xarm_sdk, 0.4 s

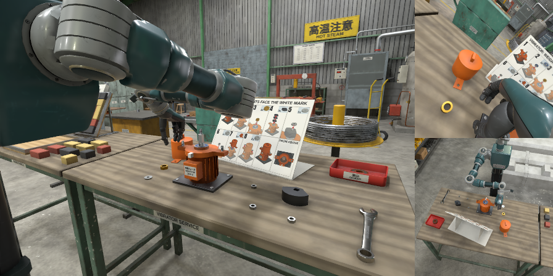R 500 100 980, 0 0 -100, 100 -2 0, 42, tips 15 20 124, 23 76 125, 6 77 125, -10 40 65, -21 39 59. Base. Camera -159 -489 1190, 82 53 -23, 53 -85 -4
arm.set_servo_cartesian([499.7, 100.4, 979.6, -179.8, -0.1, 88.9])
arm.set_gripper_position(368)
arm.move_thumb(15.2, 19.6, 123.7)
arm.move_index(23.4, 75.8, 124.8)
arm.move_middle(6.5, 76.7, 124.5)
arm.move_ring(-9.7, 40.3, 65.5)
arm.move_little(-21.4, 39.2, 58.9)
base.move(0.0, 0.0, 0.0)

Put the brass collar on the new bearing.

arm.set_servo_cartesian([504.3, 153.9, 926.3, -180.0, -0.1, 89.1])
arm.set_gripper_position(421)
arm.move_thumb(15.2, 15.6, 123.9)
arm.move_index(23.4, 78.3, 125.0)
arm.move_middle(6.5, 78.1, 125.7)
arm.move_ring(-9.7, 40.4, 66.4)
arm.move_little(-20.9, 38.8, 59.5)
base.move(0.0, -0.1, 0.0)
